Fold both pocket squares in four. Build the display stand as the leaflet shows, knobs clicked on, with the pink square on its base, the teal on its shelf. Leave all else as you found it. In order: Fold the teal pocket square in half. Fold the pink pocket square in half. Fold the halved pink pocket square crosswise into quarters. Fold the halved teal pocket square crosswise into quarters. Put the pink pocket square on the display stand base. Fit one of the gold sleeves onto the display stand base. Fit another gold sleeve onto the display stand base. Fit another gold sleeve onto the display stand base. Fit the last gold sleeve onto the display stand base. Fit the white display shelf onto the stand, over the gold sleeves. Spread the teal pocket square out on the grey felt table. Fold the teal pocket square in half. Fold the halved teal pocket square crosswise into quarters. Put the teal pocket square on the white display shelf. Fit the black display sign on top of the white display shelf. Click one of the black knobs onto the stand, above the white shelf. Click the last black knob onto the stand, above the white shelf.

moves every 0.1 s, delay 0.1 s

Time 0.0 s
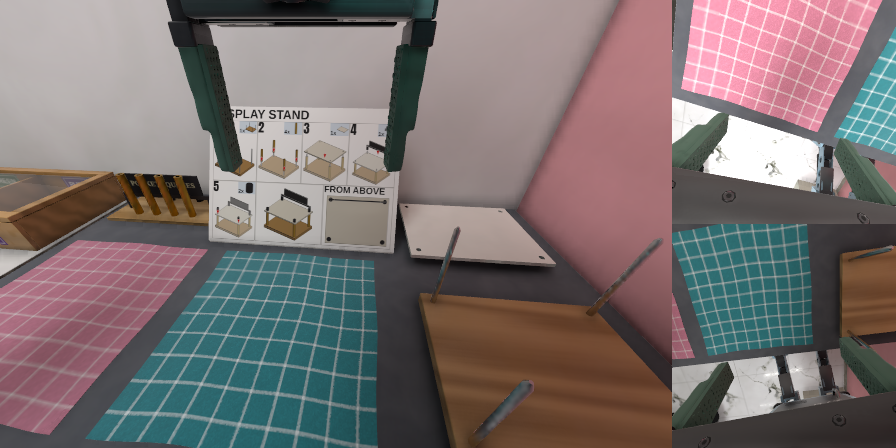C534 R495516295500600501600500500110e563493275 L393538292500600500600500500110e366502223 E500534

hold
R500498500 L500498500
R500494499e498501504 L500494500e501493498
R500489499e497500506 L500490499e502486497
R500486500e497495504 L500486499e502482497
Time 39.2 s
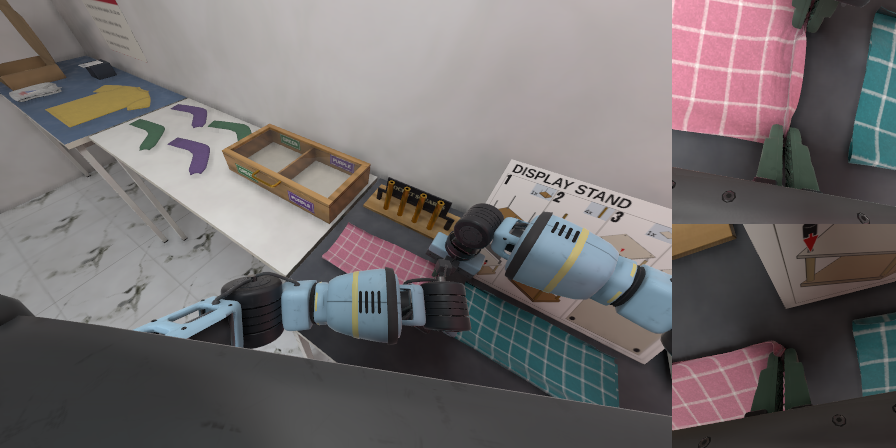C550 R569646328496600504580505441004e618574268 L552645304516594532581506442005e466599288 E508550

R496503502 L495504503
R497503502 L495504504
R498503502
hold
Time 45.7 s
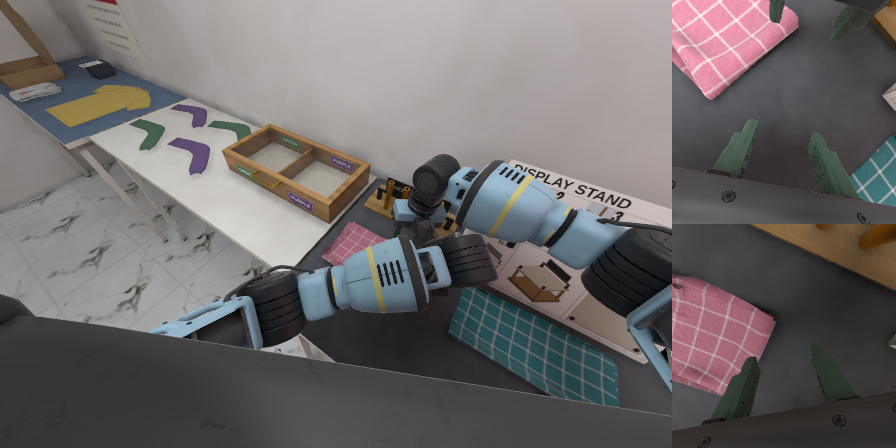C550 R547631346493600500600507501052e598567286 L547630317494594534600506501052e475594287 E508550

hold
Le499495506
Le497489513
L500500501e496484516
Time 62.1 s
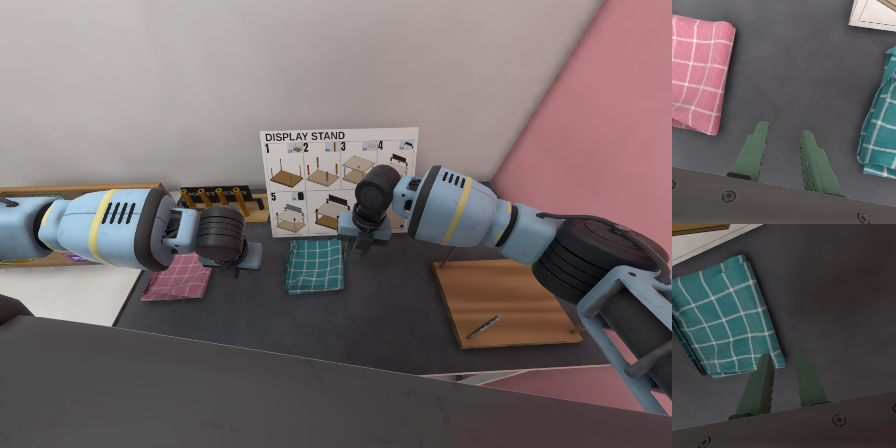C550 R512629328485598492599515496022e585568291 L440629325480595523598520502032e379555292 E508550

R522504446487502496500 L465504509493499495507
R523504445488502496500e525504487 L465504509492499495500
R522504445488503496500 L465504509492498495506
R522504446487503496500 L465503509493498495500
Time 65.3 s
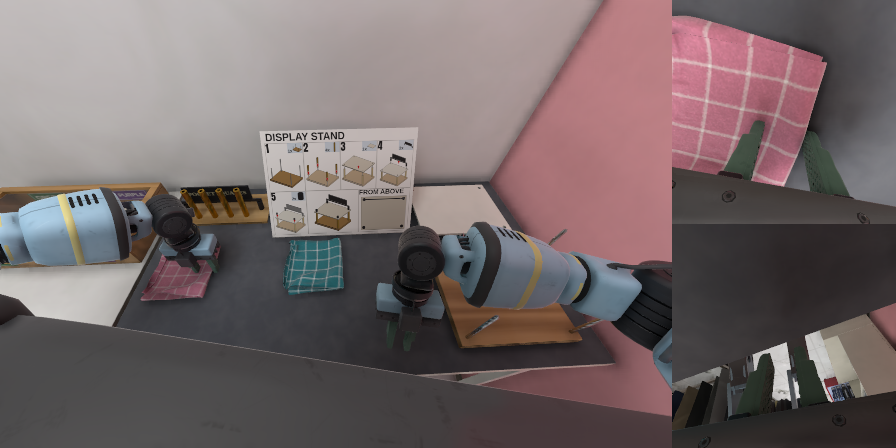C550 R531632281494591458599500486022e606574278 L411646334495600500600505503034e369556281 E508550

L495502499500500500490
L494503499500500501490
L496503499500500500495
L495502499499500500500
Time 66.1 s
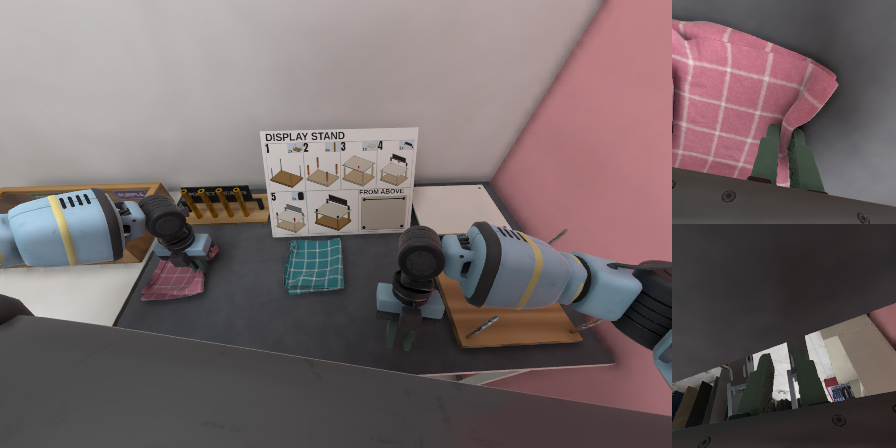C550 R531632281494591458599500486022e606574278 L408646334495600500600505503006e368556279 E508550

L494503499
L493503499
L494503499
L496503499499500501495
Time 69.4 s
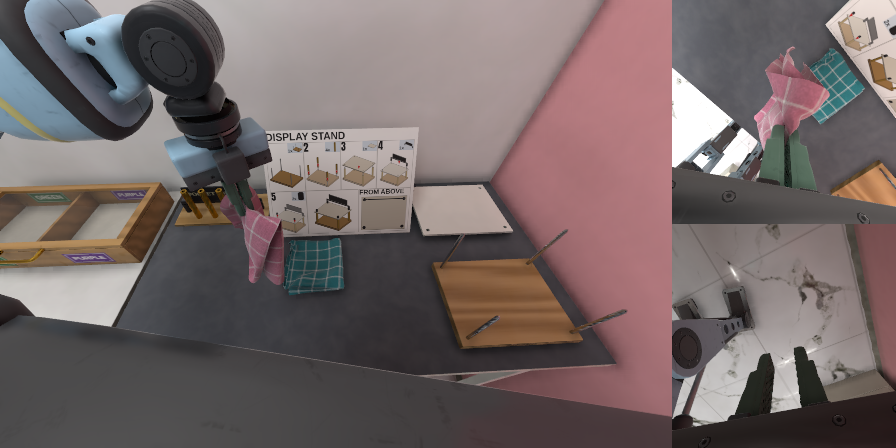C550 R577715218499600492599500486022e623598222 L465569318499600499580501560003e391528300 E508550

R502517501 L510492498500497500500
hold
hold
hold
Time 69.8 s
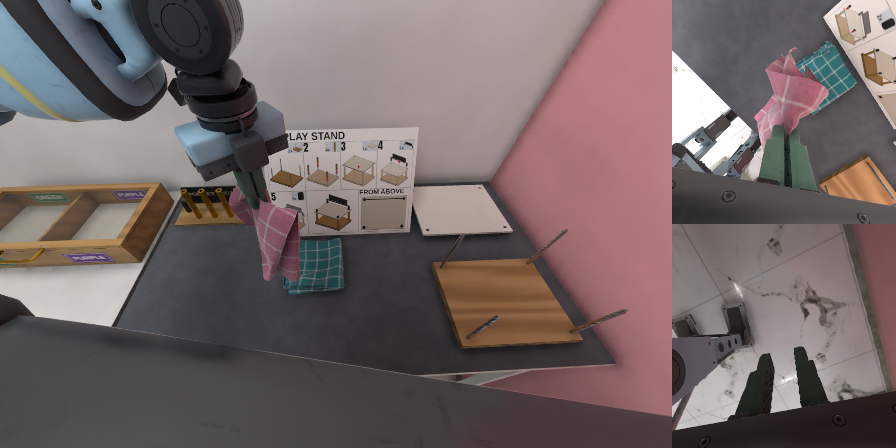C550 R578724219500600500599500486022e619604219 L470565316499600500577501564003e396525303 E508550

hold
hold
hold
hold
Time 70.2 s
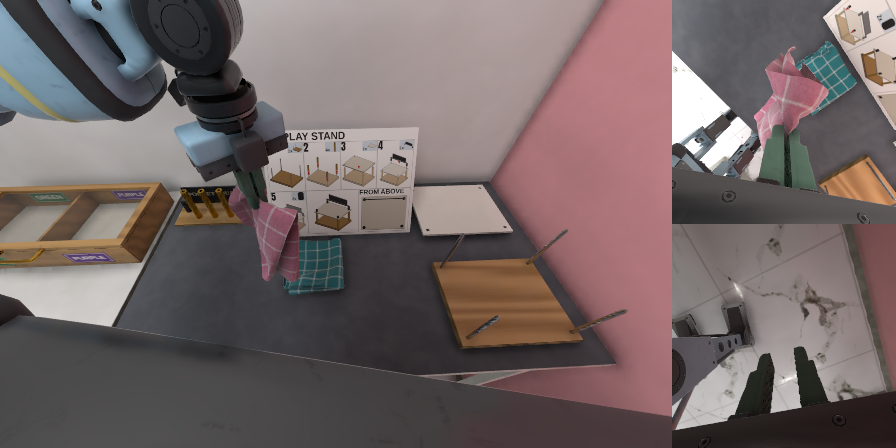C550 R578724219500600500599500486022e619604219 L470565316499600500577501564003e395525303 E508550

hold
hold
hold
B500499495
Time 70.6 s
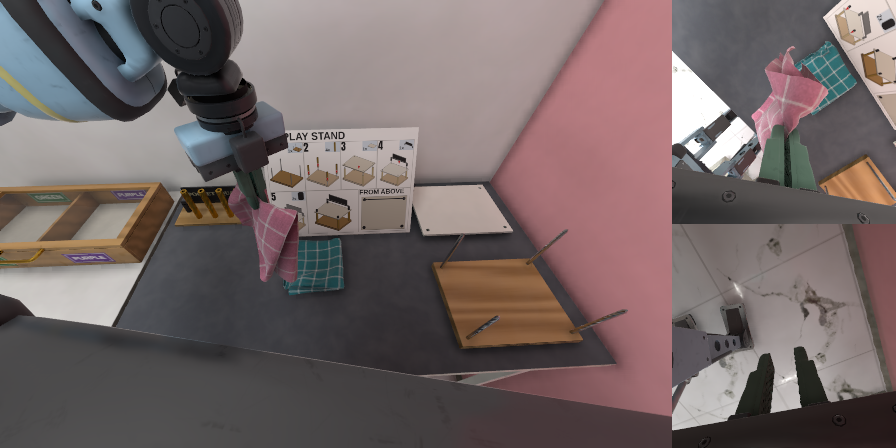C550 R578724219500600500599500486022e619604219 L470565316499600499577501564003e395525303 E508550

B501496485
B502492471
B503489458
B503486448
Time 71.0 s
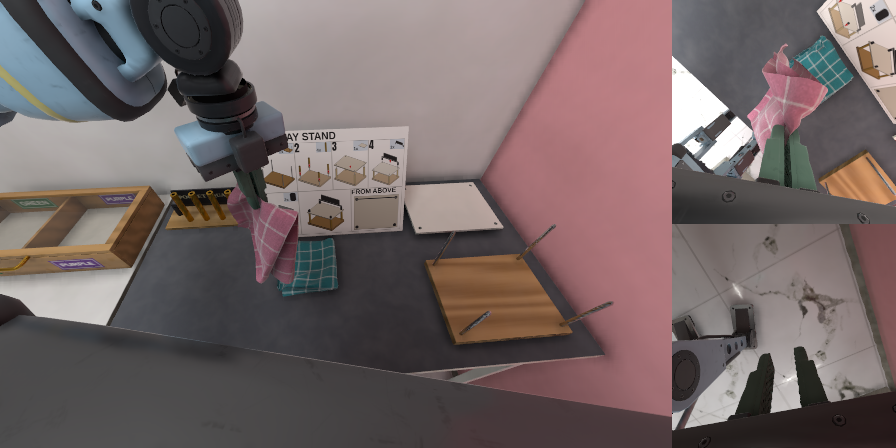C550 R579724219500600500599500486022e619604219 L470565317500600500577501564003e396525303 E508550

B504484439
B504482432
B504481428
B504480426
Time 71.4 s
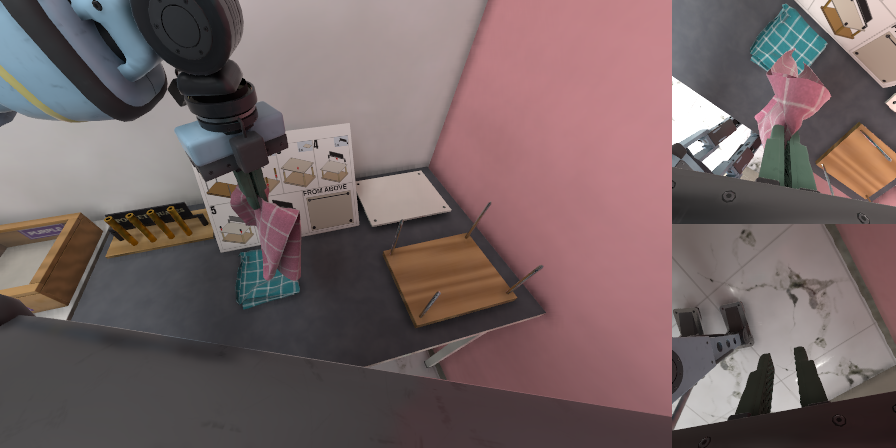C550 R578724219500600500599500486022e619604219 L470565316499600499577501564003e396525303 E508550

B504480427
R500500499 B504481429
B504483434
B503484440
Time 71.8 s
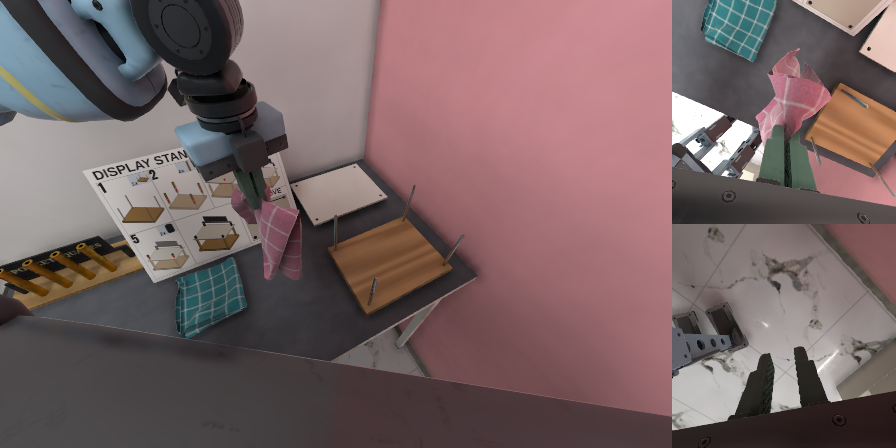C550 R578724219500600500599500486022e619604219 L470565316499600499577501564003e395525303 E508550

B503487450
R500500500 B502490460
B502493473
B501496486
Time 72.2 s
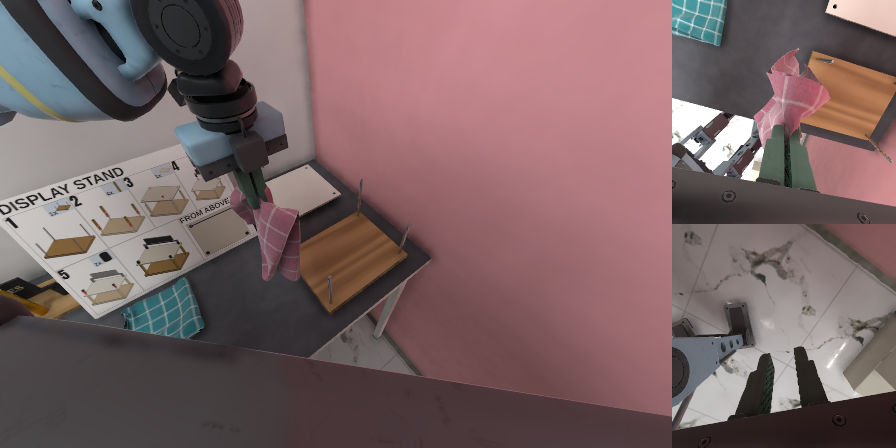C550 R578724219500600500599500486022e618604219 L470565316499600499577501564003e395525303 E508550

hold
hold
hold
hold
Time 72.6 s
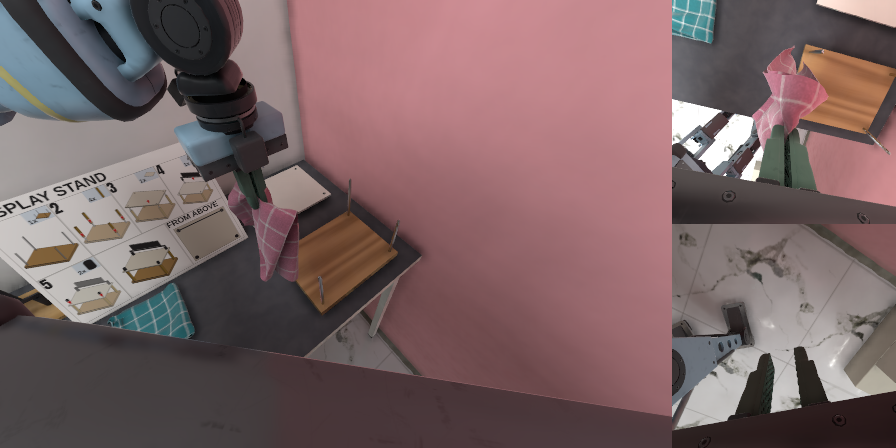C550 R578724219500600500599500486022e619604219 L470565316499600500577501564003e395525303 E508550

hold
hold
hold
hold
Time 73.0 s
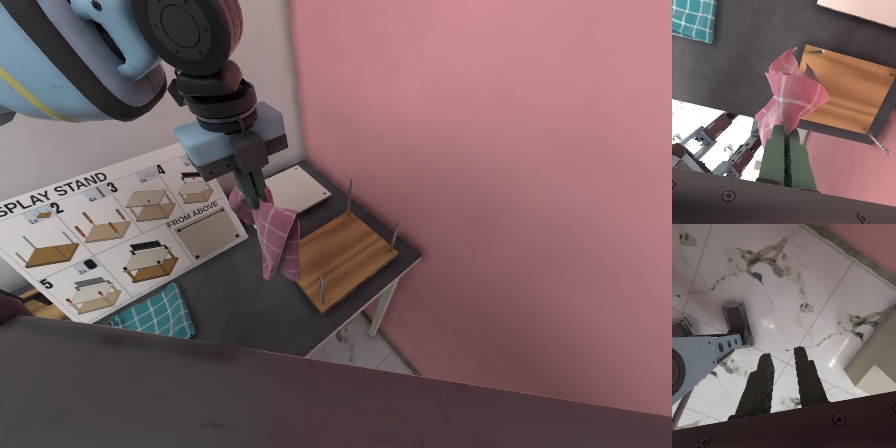C550 R578724219500600500599500486022e619604219 L470565316499600499577501564003e395525303 E508550

hold
hold
hold
hold
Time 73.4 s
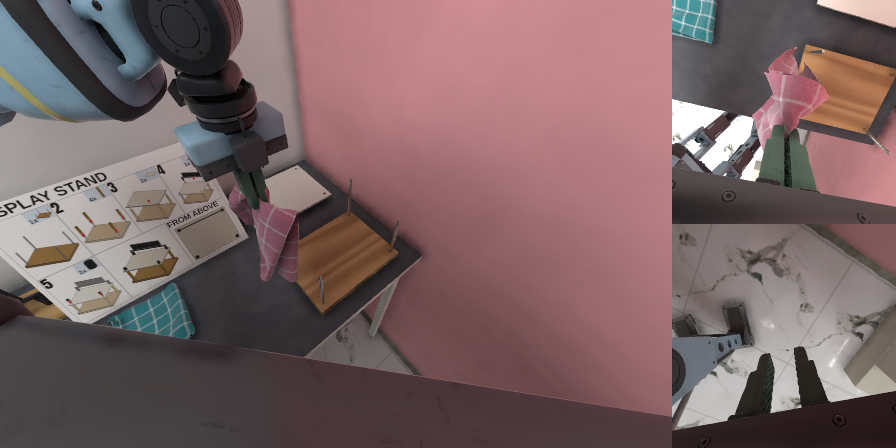C550 R578724219500600500599500486022e619604219 L470565316499600499577501564003e395525303 E508550

hold
hold
hold
hold
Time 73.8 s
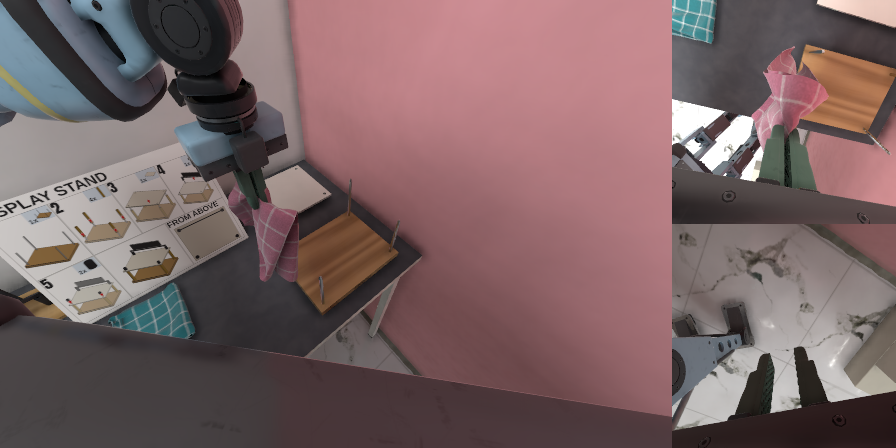C550 R578724219500600500599500486022e619604219 L470565316499600499577501564003e395525303 E508550

hold
hold
hold
hold
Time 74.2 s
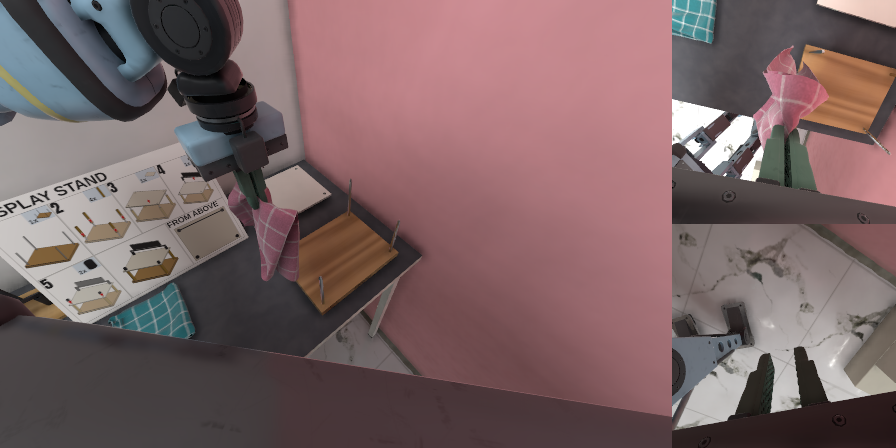C550 R578724219500600500599500486022e619604219 L470565316499600499577501564003e395525303 E508550

hold
hold
hold
hold
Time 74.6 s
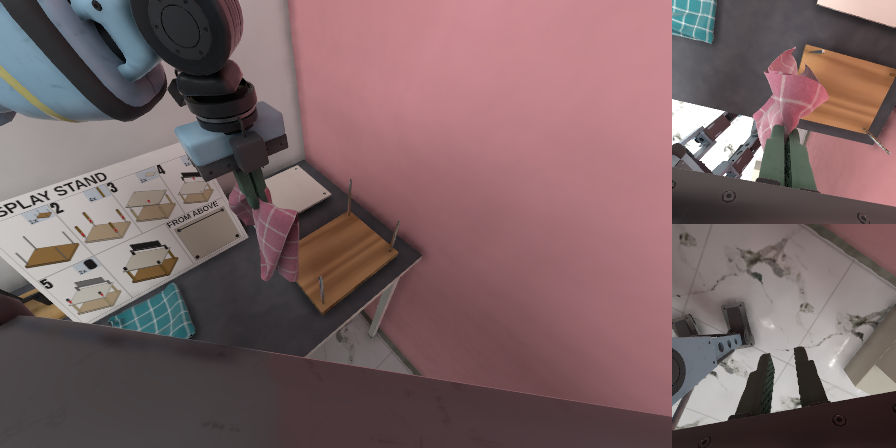C550 R578724219500600500599500486022e619604219 L470565316499600499577501564003e395525303 E508550

hold
hold
hold
hold
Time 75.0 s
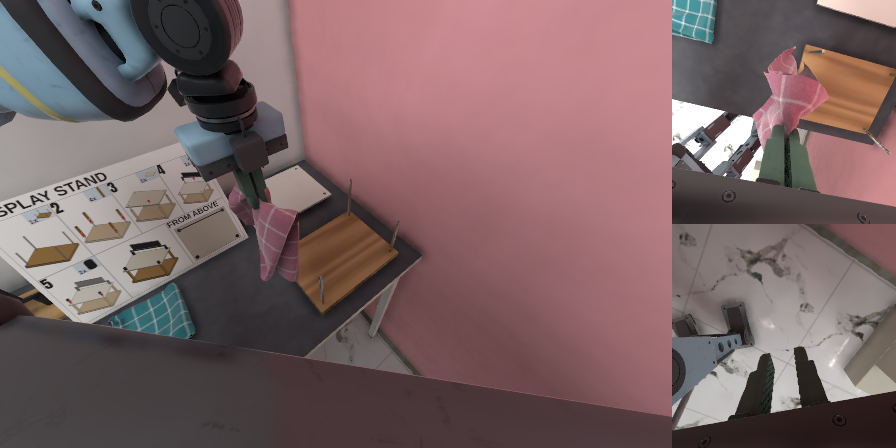C550 R578724219500600500599500486022e619604219 L470565316499600499577501564003e395525303 E508550

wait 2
L503513503
L506528505
L508541508500501500500
L510547510
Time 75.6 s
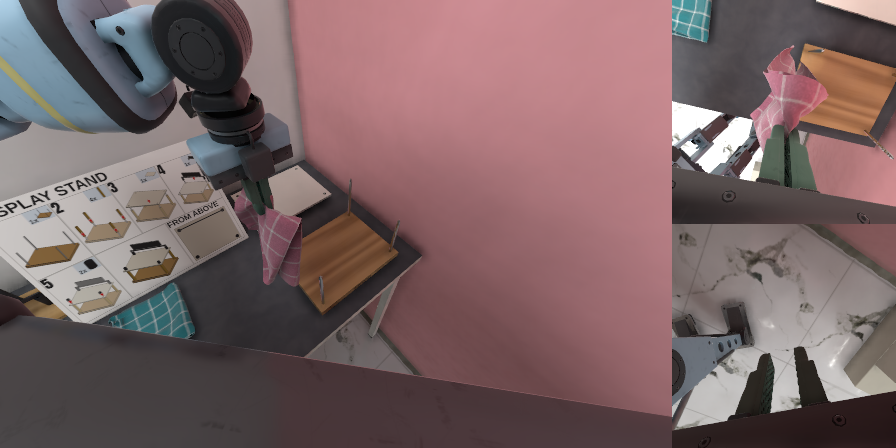C550 R578724219500600500599500486022e619604219 L471571318499600499577501564003e396528304 E508550

L511551510
L512551511501500499500e510523507
L515549513e514521508
L520546516e520521510
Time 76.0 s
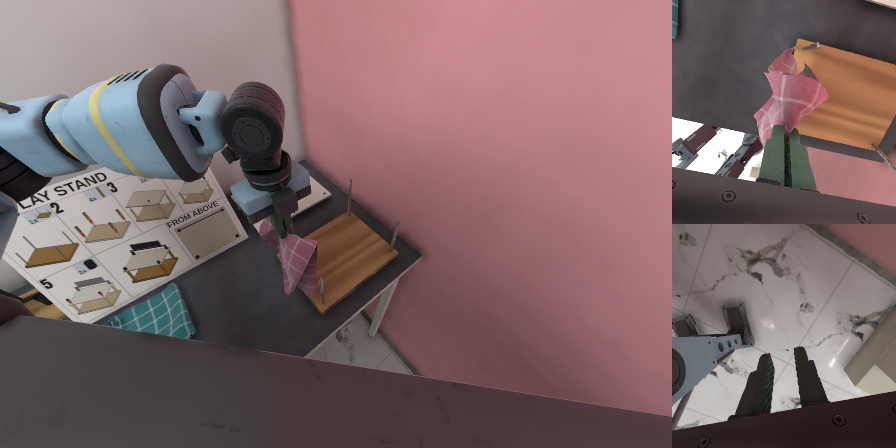C550 R578724219500600500599500486022e619604219 L476593322500600499577501563003e400538307 E508550

L526540521
L531533525
L533532526
L532534526
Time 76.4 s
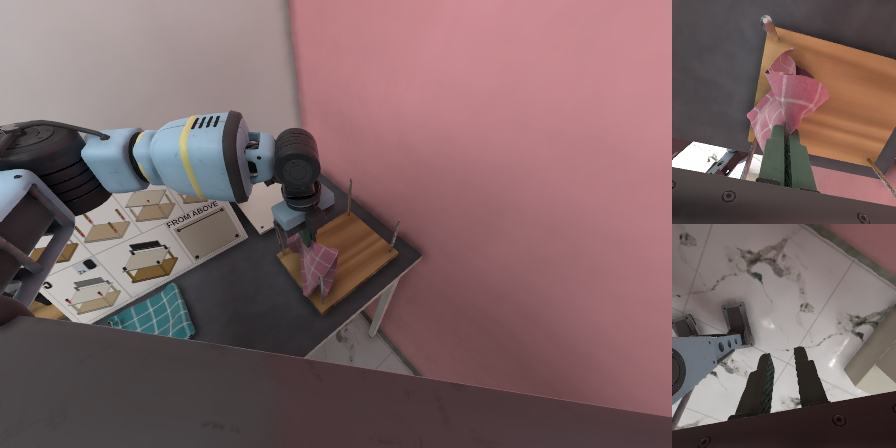C550 R578724218500600500599500486022e619603219 L487610331500600500577500563003e412547312 E508550

L528538523
L525542521e535521501
L525543521e537521499
L525538521
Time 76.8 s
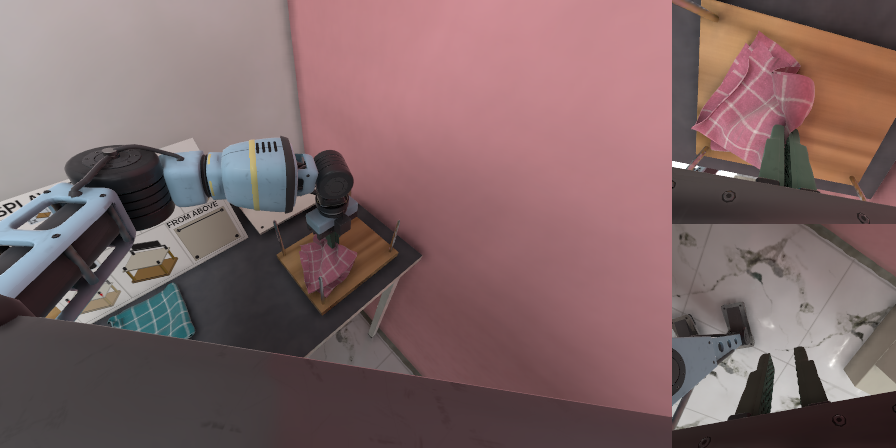C550 R578724219500600500599500486022e619604219 L500628341500600499577501563003e429557314 E508550

L522525518
L518509515
L510501508
hold
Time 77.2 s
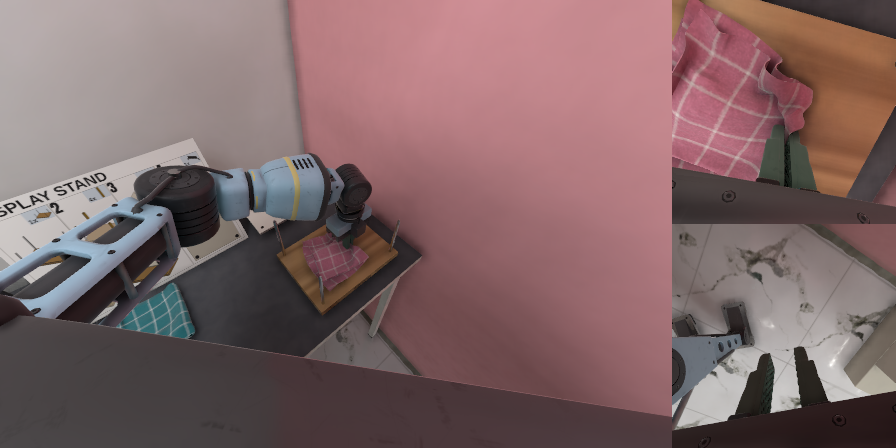C550 R578724219500600500599500486022e619604219 L509639349500600500577500563003e444564313 E508550

hold
hold
L500501500500500500537
hold
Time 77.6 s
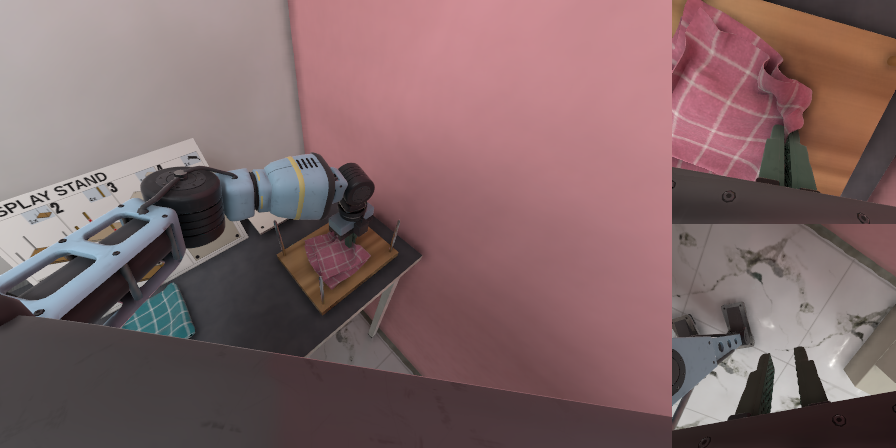C550 R578724219500600500599500486022e619604219 L510639350500600500577500563003e445564313 E508550

hold
hold
hold
hold
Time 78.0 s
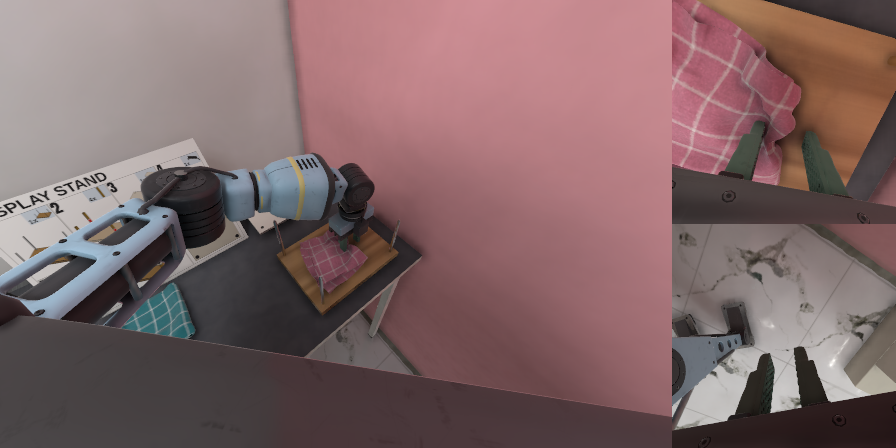C550 R578724219500600500599500486022e619604219 L510639350500600500577500563039e445564313 E508550

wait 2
L505488505
L510473508
L508456507
L502445503e495469506
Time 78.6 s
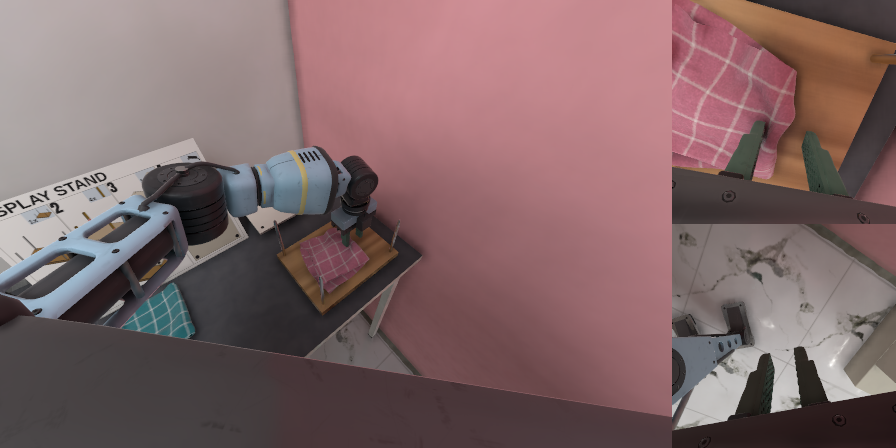C550 R578724219500600500599500486022e619604219 L512633351500600500577500563040e447561313 E508550

L500439501e492464505
L496441499
L482451494500501501500
L464464490501501501500
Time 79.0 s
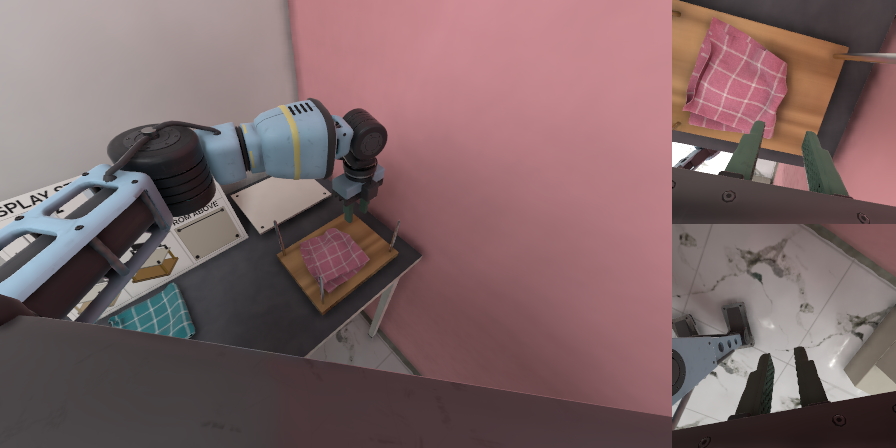C550 R578724219500600500599500486022e619604219 L512608352500600500577500563040e444548315 E508550

L450481487502501501500
L443495484e441493493
L441501483501501502500e441495489
L440501483502501502500e441497484
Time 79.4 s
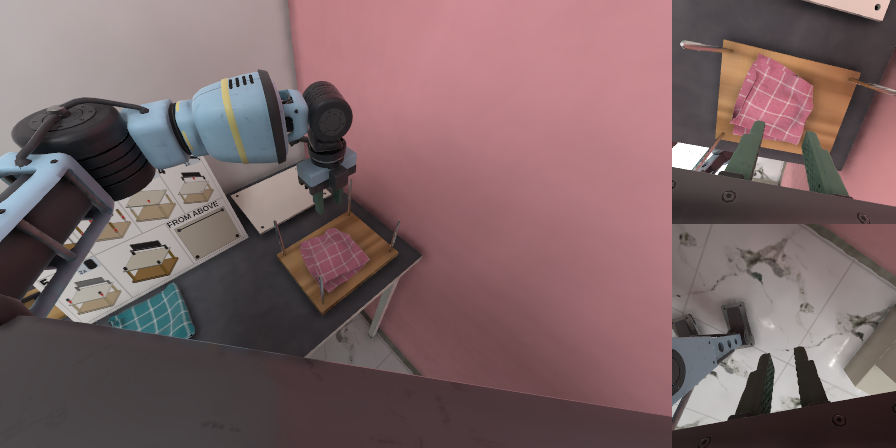C550 R578724219500600500599500486022e619604219 L493598347499600503578499562040e422542315 E508550

L440502483501501502500e444499480
L440499483501501502500
L440502483501501502500
L441501483502501501500
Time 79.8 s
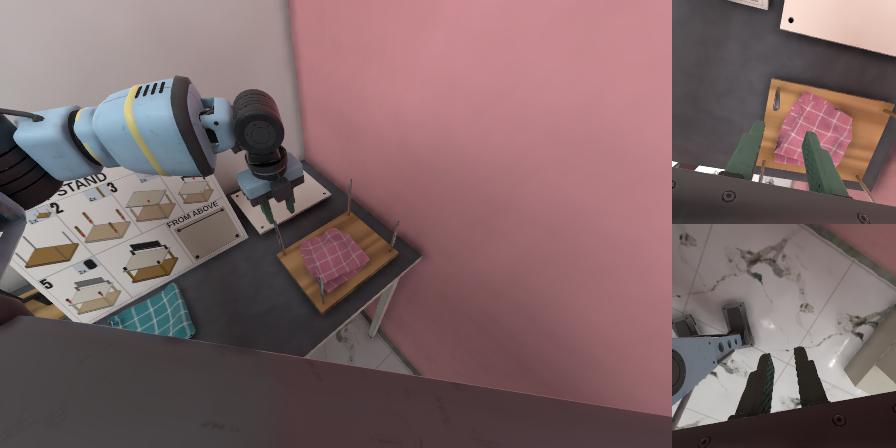C550 R578724219500600500599500486022e619604219 L466598339496600506579499561040e397541306 E508550

L442500483502501501500
L442500483502501502500e458499460
L441501484502501502500e461498456
L442500484501501502500
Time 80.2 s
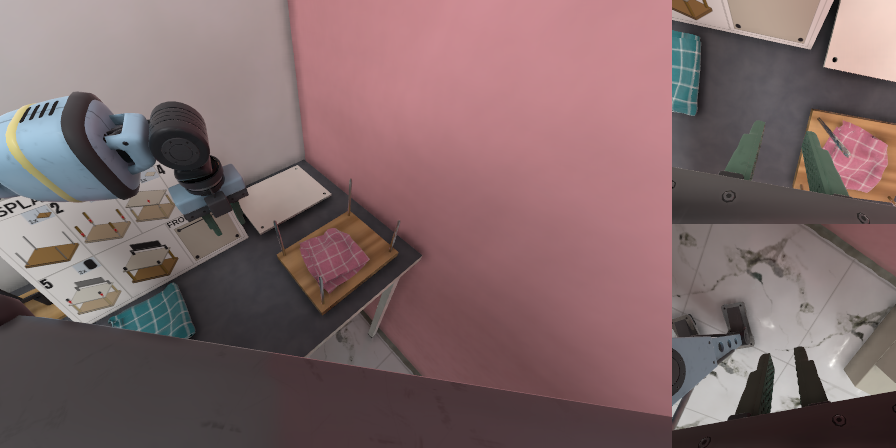C550 R578724219500600500599500486022e619604219 L440598332494599510580499559040e375541289 E508550

L441500484502501502500
L441500484502501502497
L442500484502501502500
L442499484502501502500
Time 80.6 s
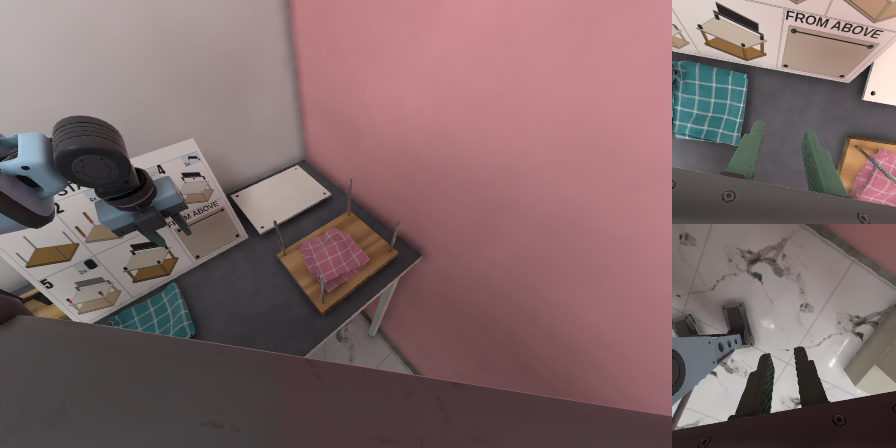C550 R578724219500600500599500486022e619604219 L414598325492599512581499558037e360543266 E508550

L442500484502501502500
L442500484502500502500
L441499485502500502500e494504452
L441500484502501502500e498505455
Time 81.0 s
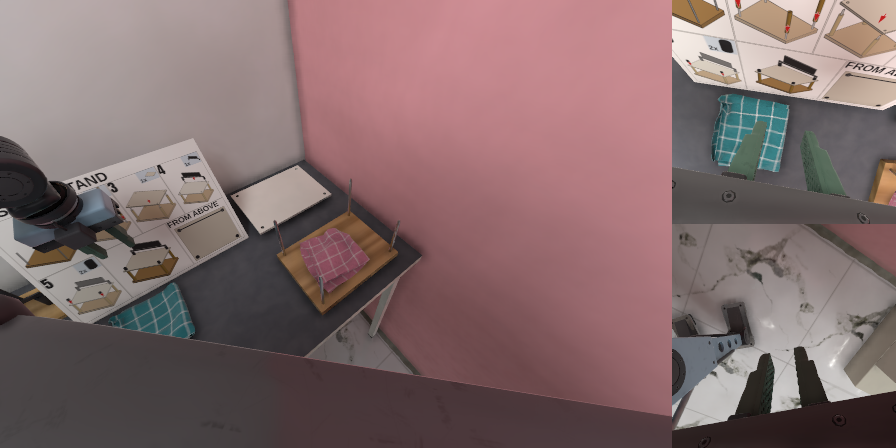C550 R578724219500600500599500486022e619604219 L388598318490598516582499557037e353544242 E508550

L442500484502501502500e500506458
L441499484502501502500e502504463
L441500485502501502500e503502468
L442503485502501502500e504504473
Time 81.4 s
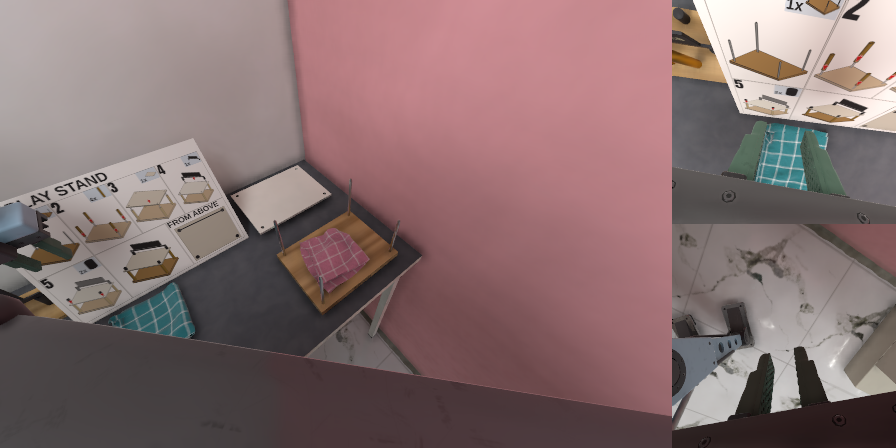C550 R578724219500600500599500486022e619604219 L362598311488597519583499556037e353546224 E508550

L442505484502501502500
L443510484
L444517485501500501500
L448523486501500501500e501504496
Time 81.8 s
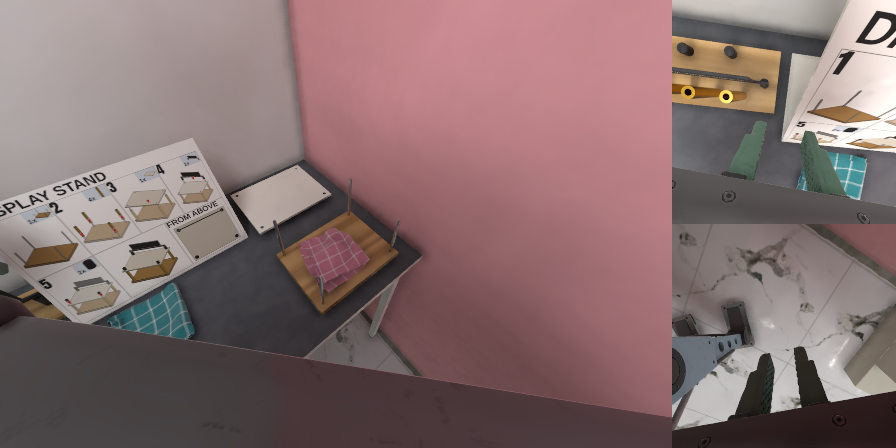C550 R578723218500600500599500486022e619603219 L336600303487597521584500555037e355546215 E508550

L459521488e500506500
L471517492
L486509496
hold
